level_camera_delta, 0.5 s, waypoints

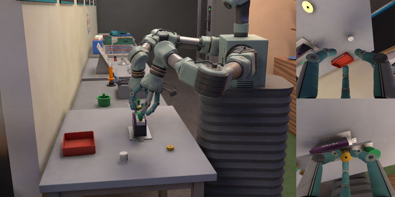R -52 458 1524, -1 99 11, 58 -8 81, 23, tips 0 -19 146, 17 11 147, -17 9 146. L -30 389 1237, -39 92 -8, 12 -4 -99, 54, tips 0 35 147, 30 -17 146, -30 -17 146. Base. Camera 579, 0 27 96, 100 1 0

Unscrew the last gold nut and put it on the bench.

R501499500502371486485t500516492i480486487m520490488 L500500500500500500501t500500500i500500500m500500500 B500500500
